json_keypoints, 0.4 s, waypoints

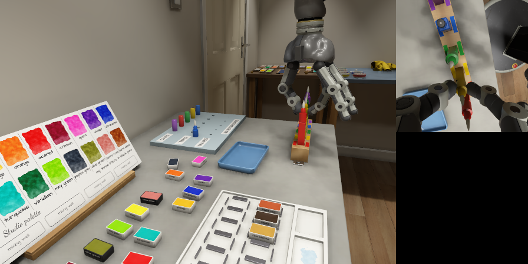R 335 195 120, -5 -2 -100, -93 -36 5, 12, tips 0 -19 175, 30 101 174, 0 16 177, -30 101 174. Base. Camera -135 738 302, 84 -42 -34, -46 -89 -4
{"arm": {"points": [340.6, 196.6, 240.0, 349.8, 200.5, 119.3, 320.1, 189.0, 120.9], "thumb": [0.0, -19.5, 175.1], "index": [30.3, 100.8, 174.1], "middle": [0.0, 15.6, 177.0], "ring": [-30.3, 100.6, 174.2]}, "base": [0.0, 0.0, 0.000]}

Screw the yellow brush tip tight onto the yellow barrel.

{"arm": {"points": [340.4, 192.3, 239.8, 344.5, 190.9, 119.5, 325.5, 198.6, 120.5], "thumb": [0.0, -13.0, 173.1], "index": [30.3, 98.6, 175.0], "middle": [0.0, 5.6, 173.0], "ring": [-30.3, 98.0, 175.4]}}
